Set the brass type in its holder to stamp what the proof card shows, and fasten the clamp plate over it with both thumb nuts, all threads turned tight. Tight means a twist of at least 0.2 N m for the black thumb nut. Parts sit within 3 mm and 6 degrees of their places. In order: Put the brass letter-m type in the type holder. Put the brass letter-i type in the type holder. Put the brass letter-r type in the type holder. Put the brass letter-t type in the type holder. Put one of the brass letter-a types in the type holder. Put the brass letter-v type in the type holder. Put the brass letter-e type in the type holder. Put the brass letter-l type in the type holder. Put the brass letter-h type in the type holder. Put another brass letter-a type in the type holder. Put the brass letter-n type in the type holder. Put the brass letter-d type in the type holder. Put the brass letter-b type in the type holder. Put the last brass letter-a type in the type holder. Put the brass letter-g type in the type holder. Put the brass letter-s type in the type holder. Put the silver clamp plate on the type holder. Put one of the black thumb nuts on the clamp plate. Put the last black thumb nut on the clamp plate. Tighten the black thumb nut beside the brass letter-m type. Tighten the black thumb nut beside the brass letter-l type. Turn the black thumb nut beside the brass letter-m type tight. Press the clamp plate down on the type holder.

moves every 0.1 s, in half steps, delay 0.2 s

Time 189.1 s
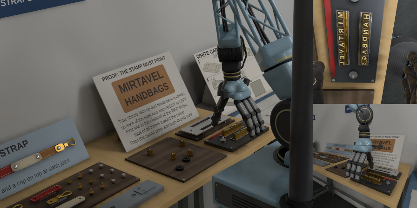C521 R558690683504600497574495432152t500408676i530590678m500589678r470589678e544531612

R482500532t500510500i500490500m500490500r500490500
R474500544t500509500i500490500m500490500r500490500
R467500553501500502500t500507500i500490500m500490500r500490500
R464500556t500506499i500490500m500490500r500489500
R466498559t500506499i500489500m500489500r500489500
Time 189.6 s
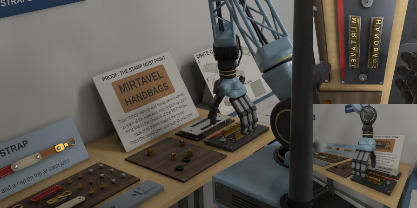C521 R553689691503600498574496432125t500423677i530573678m500572678r470573678e540535616

R463500560t500507499i500491500m500496500r500495500
R463500560501502502500t500508500i500496500m500496500r500495500
R463500560t500509500i500497500r500497500
R464500558t500500501r500497500
R465502552t500499500i500499500r500499500
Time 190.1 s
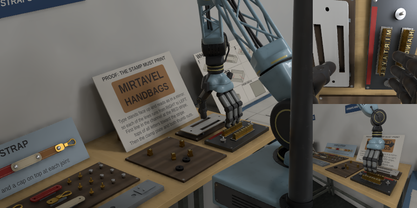C521 R543689707502600498573497432105t500433676i530561678m500561678r470561678e535543623

R471504548503500503500t500501500
R478512537r500499500
R486522527t500507500i500497500m500497500r500497500
R491524516t500503500i500500499m500499500r500500501
R496520507t500503500i500499500r500499500
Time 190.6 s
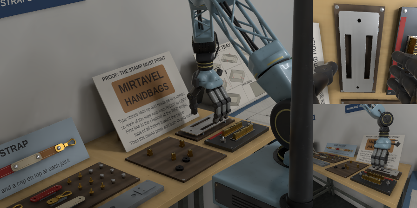C521 R535691719501600498573498432102t500435676i530560678m500560678r470559678e531551630

R499510502t500501500i500501500r500501500
hold
hold
hold
R498504499
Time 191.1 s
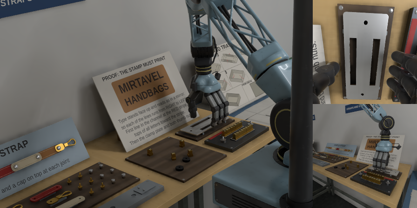C521 R535695721501600499573499432097t500438676i530559678m500559678r470559678e531552631

R498510499
R500518500
R500524500
R500522500
R500514500
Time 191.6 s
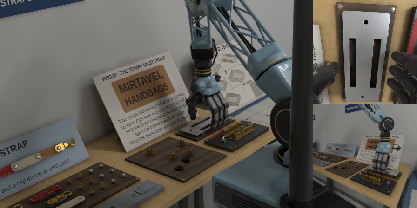C521 R534697721501600499573499432097t500438676i530559678m500559678r470559678e531554632

R500506500
hold
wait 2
Rt500504500i500497500m500497500r500497500
Rt500507500i500493500m500494500r500493500
Rt500510500i500490500m500491500r500490500
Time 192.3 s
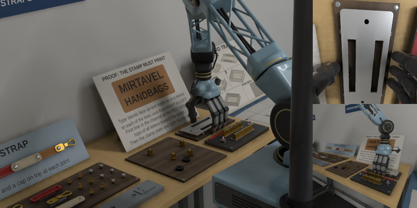C521 R534700721501600499573499432096t500439676i530559678m500558678r470558678e530555634

Rt500510500i500495500m500490500r500495500
Rt500508500i500495500m500495500r500495500
Rt500499500i500498500m500498500r500498500
Rt500508499i500493499m500493499r500493499
Rt500518498i500488499m500488499r500488499
Rt500521497i500487499m500487499r500487499
